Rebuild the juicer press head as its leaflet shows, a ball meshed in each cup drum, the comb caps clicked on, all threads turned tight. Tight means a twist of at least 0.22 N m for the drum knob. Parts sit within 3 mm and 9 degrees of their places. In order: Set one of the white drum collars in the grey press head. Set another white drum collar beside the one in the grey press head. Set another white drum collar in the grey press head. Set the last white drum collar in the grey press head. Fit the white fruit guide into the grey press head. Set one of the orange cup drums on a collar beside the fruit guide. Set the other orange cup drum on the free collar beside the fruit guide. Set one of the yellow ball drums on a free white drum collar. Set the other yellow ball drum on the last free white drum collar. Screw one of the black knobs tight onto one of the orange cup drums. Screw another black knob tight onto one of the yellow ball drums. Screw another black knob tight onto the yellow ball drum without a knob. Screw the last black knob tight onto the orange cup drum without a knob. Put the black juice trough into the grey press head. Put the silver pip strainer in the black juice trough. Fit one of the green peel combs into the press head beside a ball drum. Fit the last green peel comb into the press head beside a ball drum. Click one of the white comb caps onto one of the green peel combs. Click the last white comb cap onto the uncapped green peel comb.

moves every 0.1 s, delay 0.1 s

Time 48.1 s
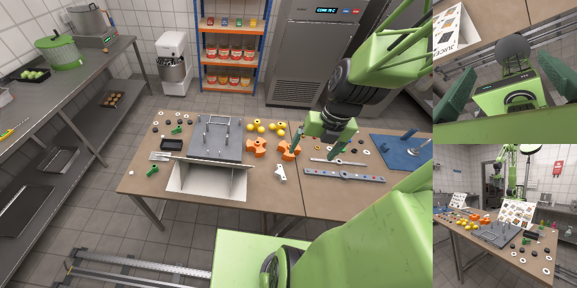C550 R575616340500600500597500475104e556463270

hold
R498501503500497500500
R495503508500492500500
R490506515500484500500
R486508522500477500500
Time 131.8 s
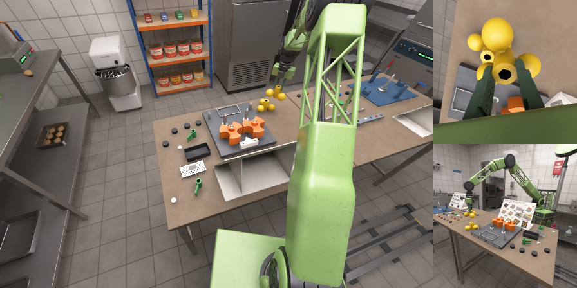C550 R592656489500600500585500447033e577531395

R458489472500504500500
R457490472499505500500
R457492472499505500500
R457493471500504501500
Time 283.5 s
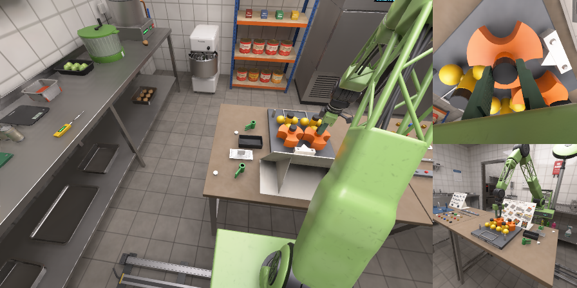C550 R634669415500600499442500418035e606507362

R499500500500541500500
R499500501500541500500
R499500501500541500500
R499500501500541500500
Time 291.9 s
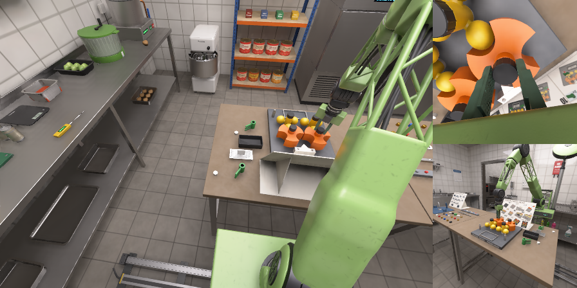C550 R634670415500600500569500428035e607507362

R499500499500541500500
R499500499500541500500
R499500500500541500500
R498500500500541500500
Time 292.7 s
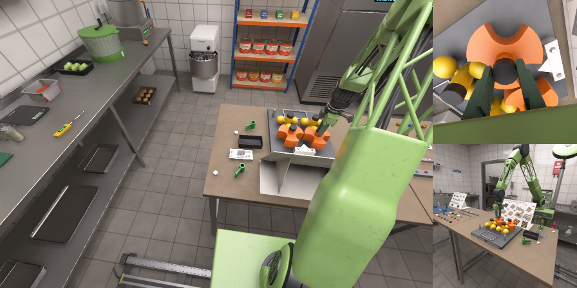C550 R634670415500600500456500410035e607507362

R498500501500541500500
R499500501500541500500
R499500501500541500500
R499500501500541500500
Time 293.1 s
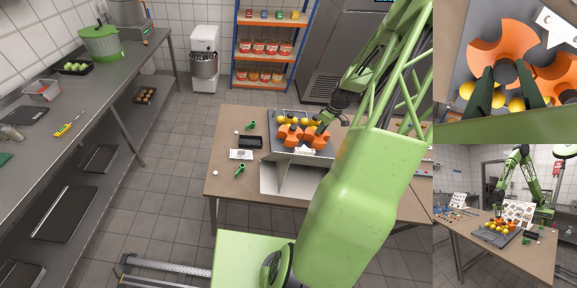C550 R634670415500600500413500451035e607507362

R499500501500541500500
R499500501500541500500
R499500501500540500500
R499500501500527500500
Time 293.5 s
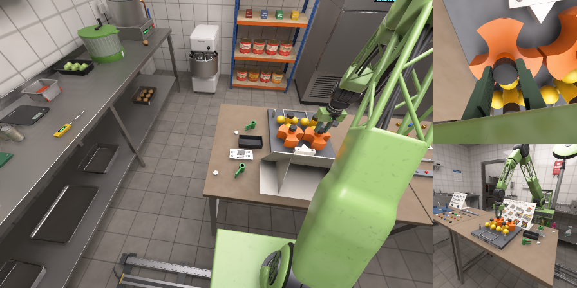C550 R634670415500600500400500510035e607507362

R499500501500511500500
hold
R500500501500500500500
R500500500
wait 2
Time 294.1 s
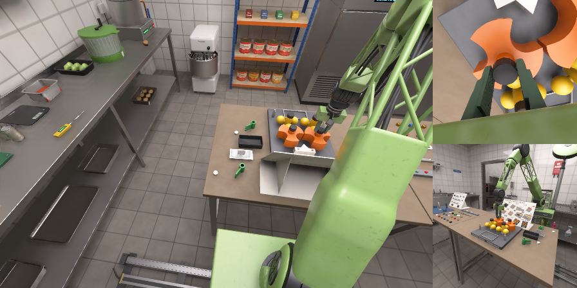C550 R634670415500600500404500527035e607507362

hold
R500500500500500500512
hold
hold
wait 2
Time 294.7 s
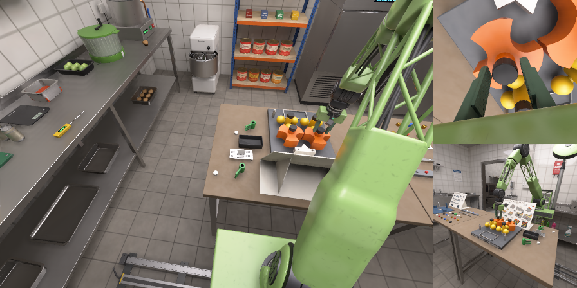C550 R634670415500600500404500527047e607507362

R500500500500489500500
R500500501500473500500
R499500501500462500500
R499500501500459500500
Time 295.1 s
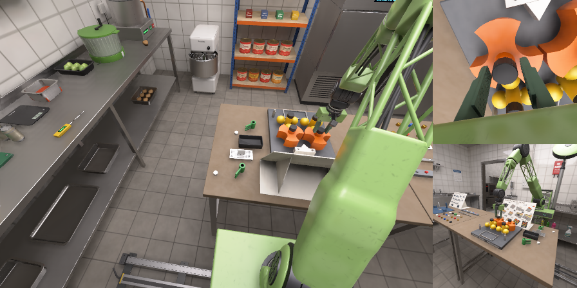C550 R634670415500600500400500501047e607507362

R500500500500459500500
R501500500500460500500
R500500500500460500500
R500500500500459500500
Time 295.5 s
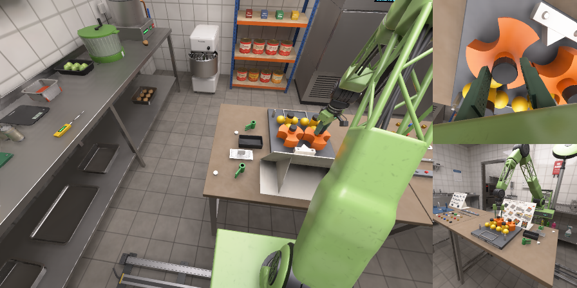C550 R634670415500600500417500444047e607507362

R500500500500459500500
R500500500500459500500
R500500500500459500500
R500500500500459500500
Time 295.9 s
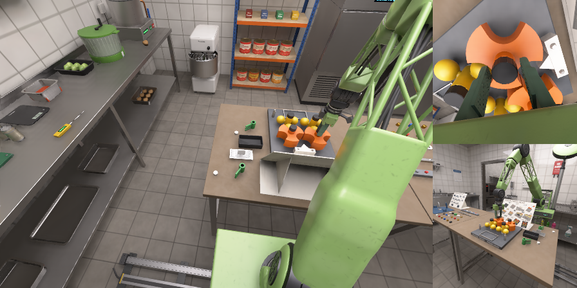C550 R634670415500600500464500407047e607507362

R500500500500459500500
R500500500500461500500
R500500500500473500500
hold
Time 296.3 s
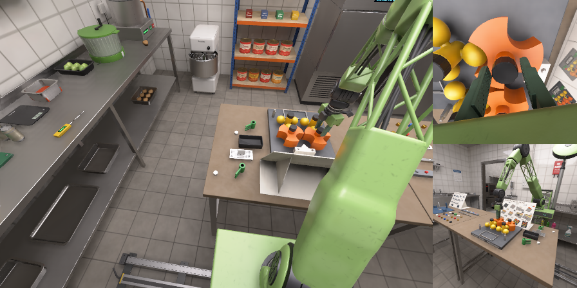C550 R634670415500600500521500402047e607507362

R500500500500498500500
hold
R500500500500500500460
R500500500500500500460
R500500500500500500460
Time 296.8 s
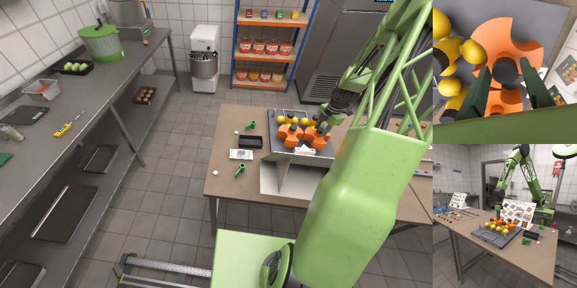C550 R634670415500600500526500403044e607507362

R500500500500500500490
R500500500500501500490
R500500500500514500490
R500500500500530500500
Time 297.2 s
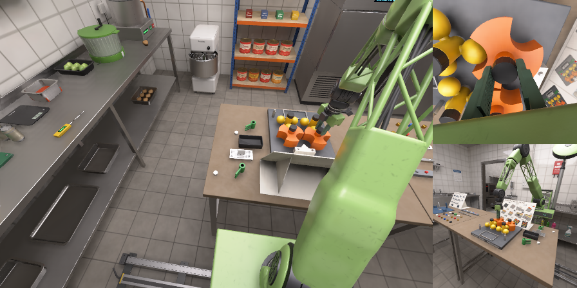C550 R634670415500600500525500403035e607507362

R500500500500539500500
R500500500500541500500
R500500500500541500500
R500500500500541500500
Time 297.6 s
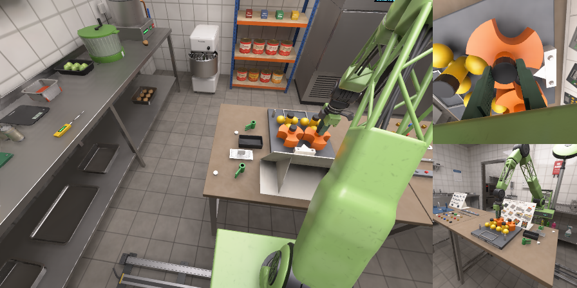C550 R634670415500600500474500403035e607508362

R500500500500541500500
R500500500500541500500
R500500500500538500500
R500500500500533500500
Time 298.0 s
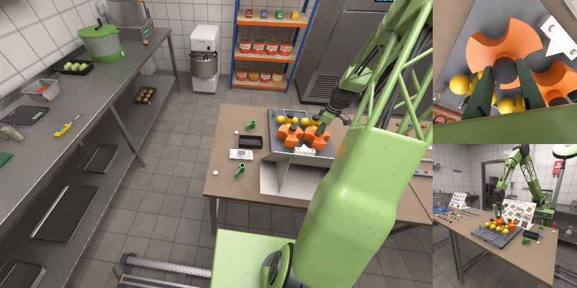C550 R634670415500600500424500435035e607508362

R500500499500526500500
R500500499500521500500
R500500499500517500500
R499500499500513500500
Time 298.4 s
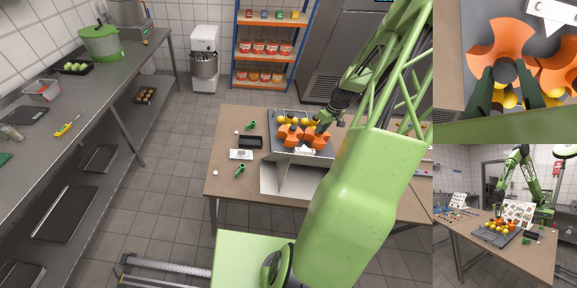C550 R634670415500600500404500471035e607508362

R499500499500511500500
R499500499500509500500
R500500499500507500500
hold
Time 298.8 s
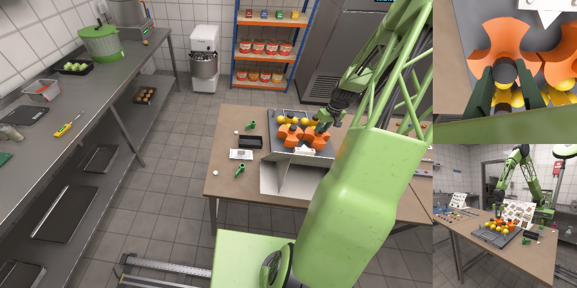C550 R634670415500600500401500486035e607507362

hold
R499500500499502500515
hold
hold
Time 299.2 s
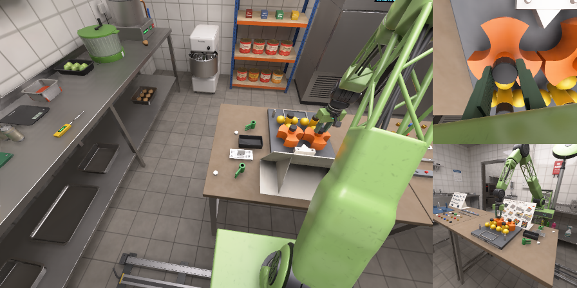C550 R634670415500600500401500488036e607508362

hold
R500499500
R500493500
R499485500
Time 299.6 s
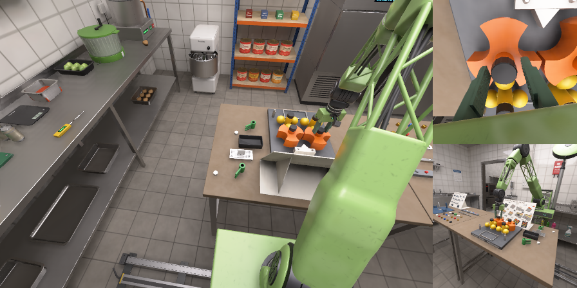C550 R634670415500600500401500490050e607508362

R492476500501496500500
R482473500500491500500
R467480500500485500500
R454491501500479500500
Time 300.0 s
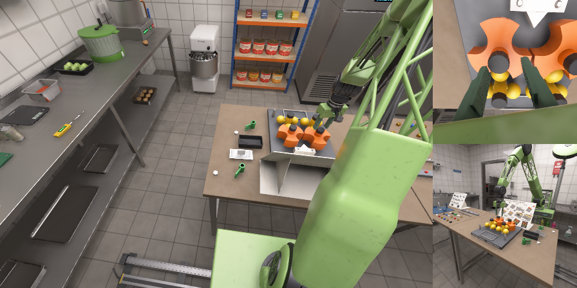C550 R630661415500600500401500484050e602502357

R446500501500475500500
R445503502500474500500
R446505501499475500500
R446506501499475501500
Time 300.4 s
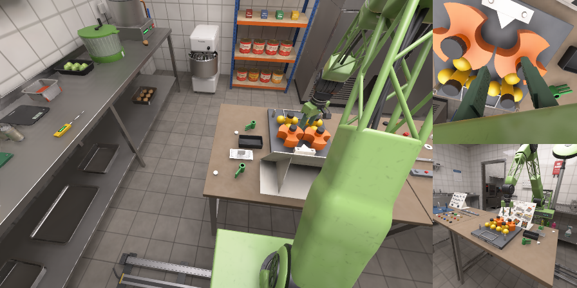C550 R609659415500600500413501451050e588498358

R446507501500475501500
R447508501500475500500
R446510501500475500500
R447511501500475501500
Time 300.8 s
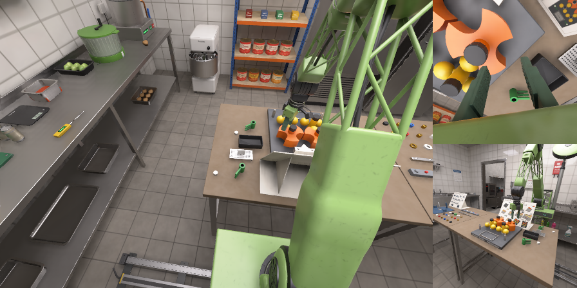C550 R586662416501600500437500423050e574498361

R447512501500476501500
R448513501500476500500
R452514501500478500500
R459514501500481501500
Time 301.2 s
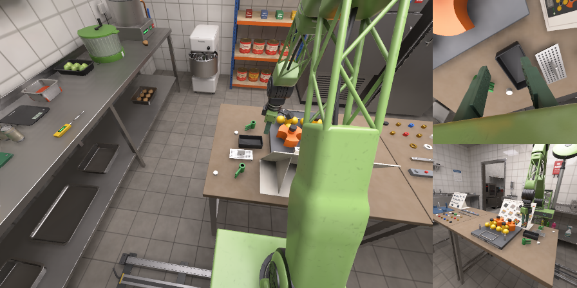C550 R566667416500600500464500407050e560500366

R471513500500486501500
R482512501500492500500
R492507500500497500500
hold
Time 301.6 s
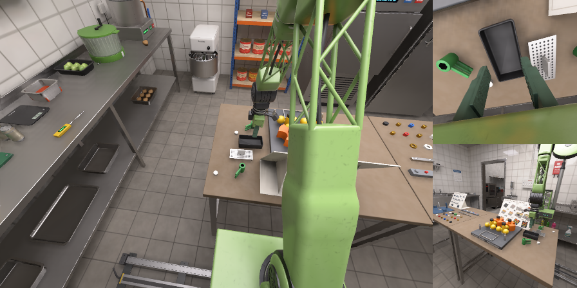C550 R550673417501600500490500401050e551504371

hold
hold
R500508501500499500532
R499516502
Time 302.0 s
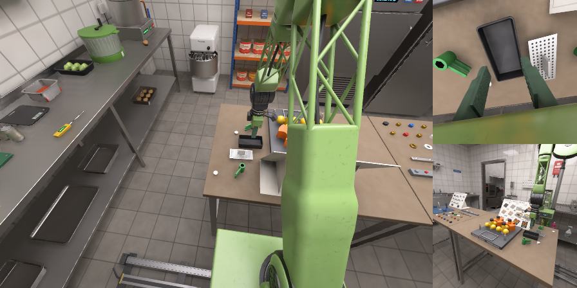C550 R549674417501600500490500400050e550504371

R498525503500499501500
R498529502500499501500
R499527501
R499522501
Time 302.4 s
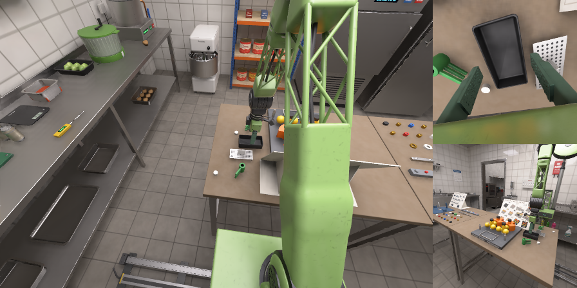C550 R549683418500600500492500400082e550511379

R500517499
R501514500
R500509500
hold
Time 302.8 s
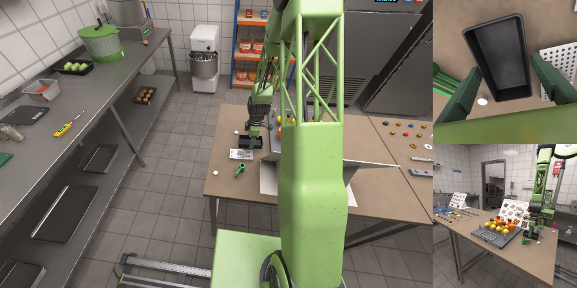C550 R549691417500600500492500400082e550517385

hold
hold
R500500500500500500483
hold
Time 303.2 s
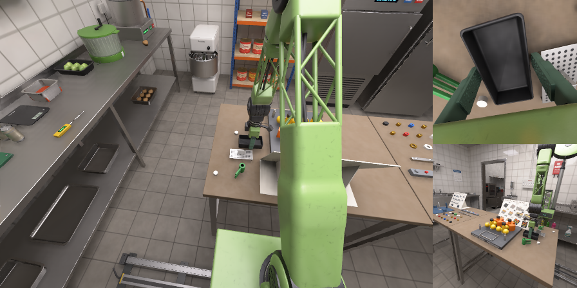C550 R549692417500600500492500400082e550518386

hold
hold
hold
hold
R500498500500500500493
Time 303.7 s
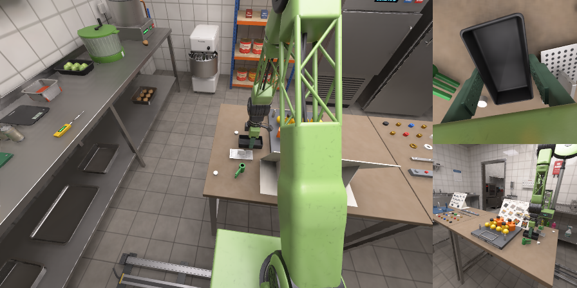C550 R549692417500600500492500400070e550518386

R501491500500500500504
R501482501
R505471504
R511462508
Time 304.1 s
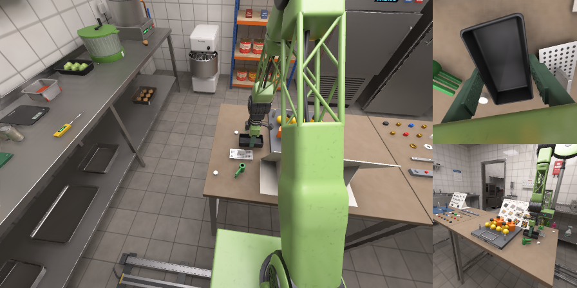C550 R549688418500600500492500400069e550515383

R521458514
R529460520500501500500
R535467524
R538471526500501500500
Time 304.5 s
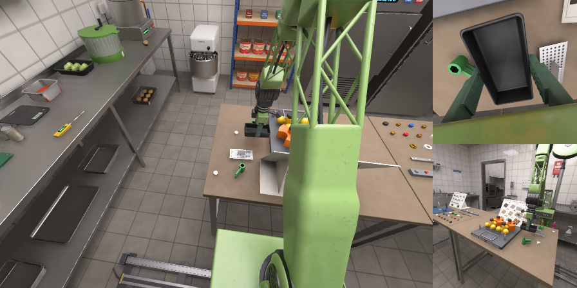C550 R557672423500600500492500400069e556505372

R541475529
R543479530
R543483530500501499500
R544487531
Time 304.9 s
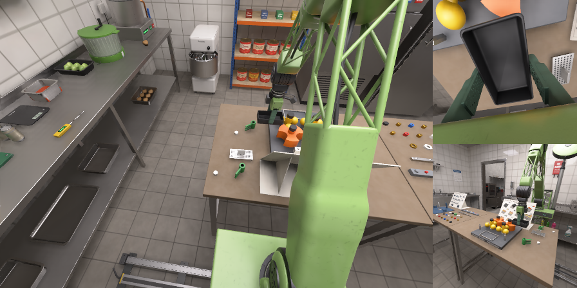C550 R574661435499600499491499400069e567503369

R544490531500501500500
R545494531501501500500
R545498531501501500500
R545502532
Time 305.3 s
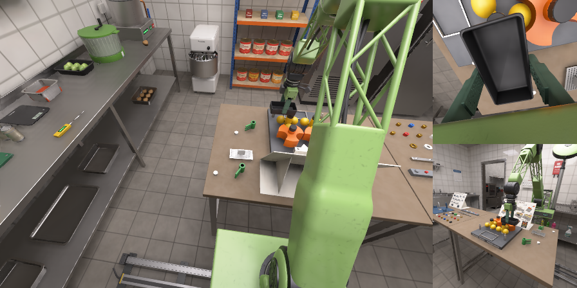C550 R593656448499600499489499401069e577507373

R545509532500501499500
R544515530500502499500
R540523527
R535532524
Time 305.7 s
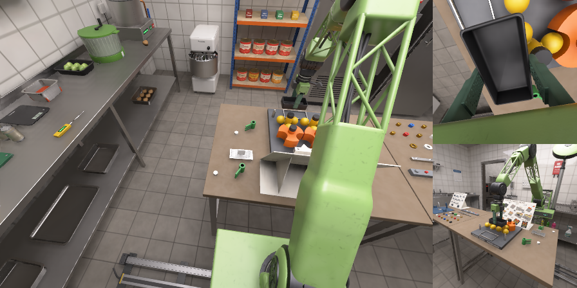C550 R612659462500600499487499401069e589518381

R525538518
R516539512
R507531505
R502521502
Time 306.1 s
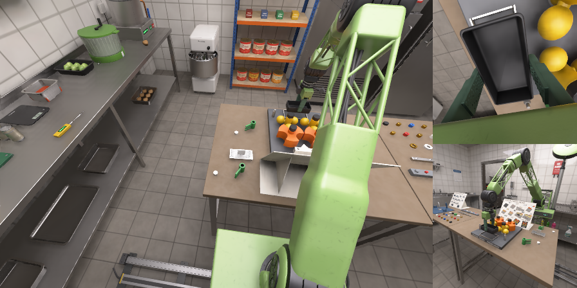C550 R624674470500600499487499401069e597532390

R500510500
hold
hold
hold
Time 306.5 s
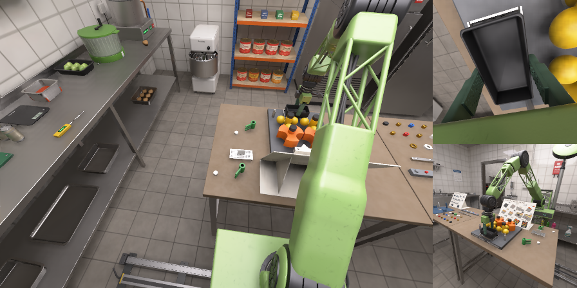C550 R625680470500600500487500401069e598535393

hold
R500504500500501500500
R500508500
R500510500
R500509499
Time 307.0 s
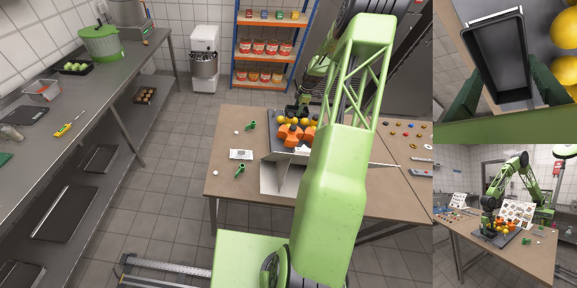C550 R625682470500600500486500401069e599536393

R500508499
R500508500
R500505500
hold
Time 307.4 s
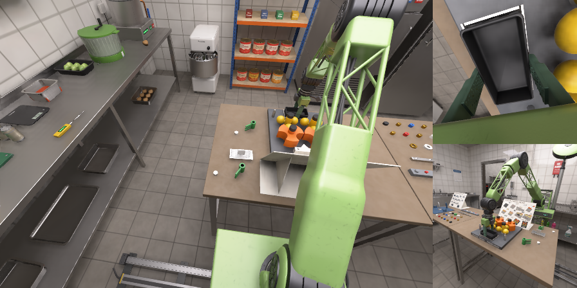C550 R625685470500600500486500401070e599538395

hold
R500500500
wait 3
R500500500500500500513
hold
hold
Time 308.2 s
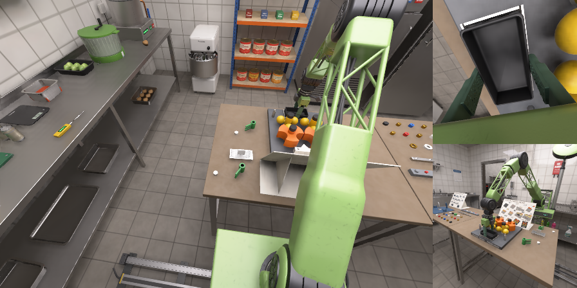C550 R625685470500600500486500401074e599538395

hold
R500498500
R500492500
R500482500
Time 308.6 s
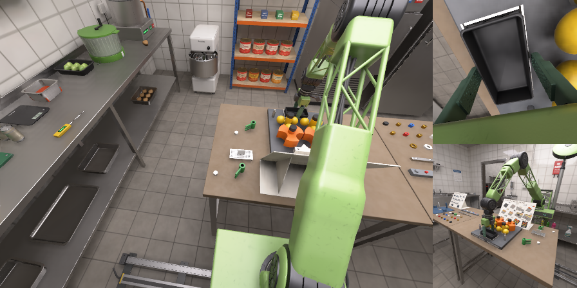C550 R625685470500600500486500401082e599538394

R500470500
R500462500
R500456500
R500454500
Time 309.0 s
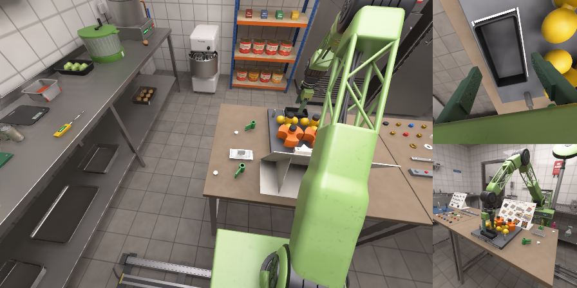C550 R625671470500600500486500401082e598531390

R500453501
R500453500
R500454500
R500454500
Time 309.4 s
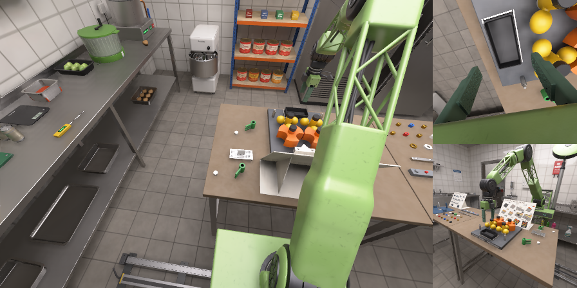C550 R625651470500600500486500401082e595521382

R500458500
R500464500
R500474500
R500484500
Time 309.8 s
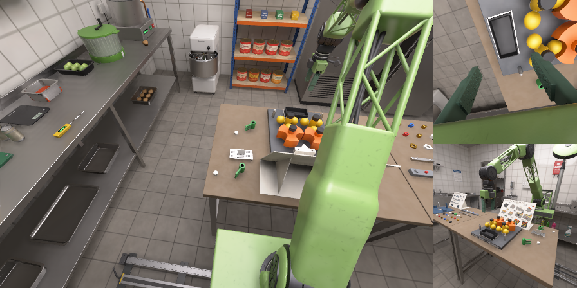C550 R625634470500600500486500401082e593514376

hold
R500499501
hold
hold
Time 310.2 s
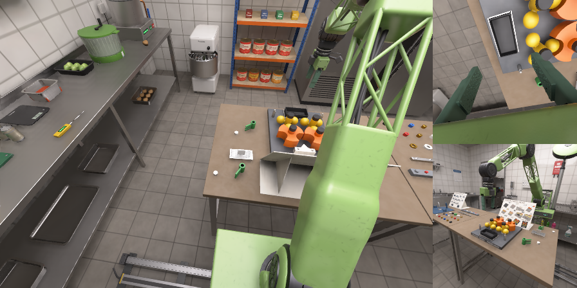C550 R625631470500600500486500401082e592512374

R500501499
R500505500e500504499
R500511500e500511499
R500518500e500518500
R500523500e500521500
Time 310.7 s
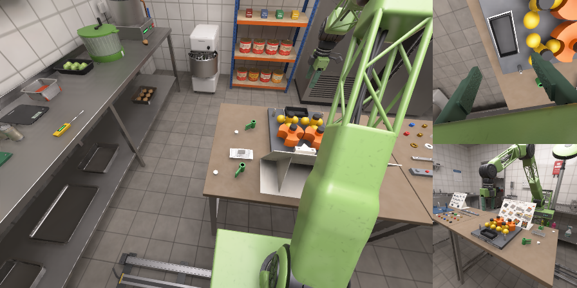C550 R625631470500600500486500401082e592513374

R500526500e501523501
R500526500e501523501
R500522500e500521500
R500520500e500520500
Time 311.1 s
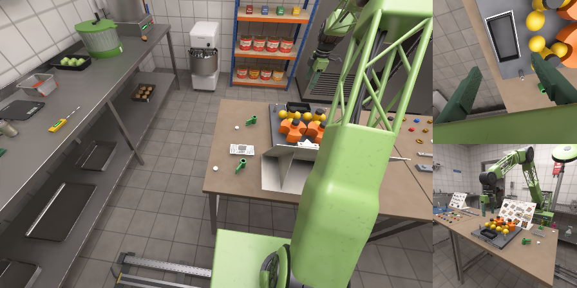C550 R625633470500600500486500401082e592513375

R500519500e500519499
R500520500e500520499
R500519500e500520499
R500520500e500520499
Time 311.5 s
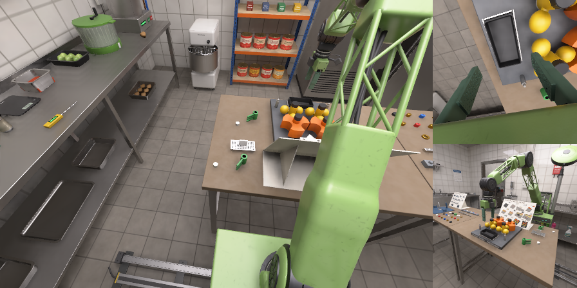C550 R625633470500600500486500401082e592513375

R500520500e500520500
R500520500e500520500
R500520500e500520500
R500520500e500520499
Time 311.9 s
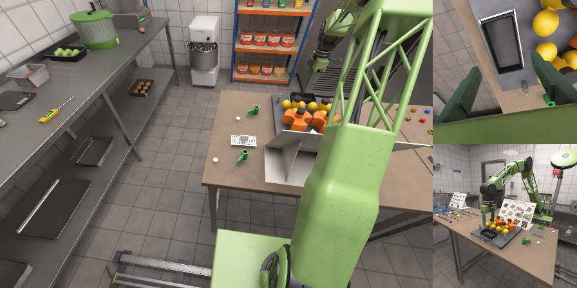C550 R625633470500600500486500401082e592513375

R500517500e500519498
R500511500e499515497
hold
hold
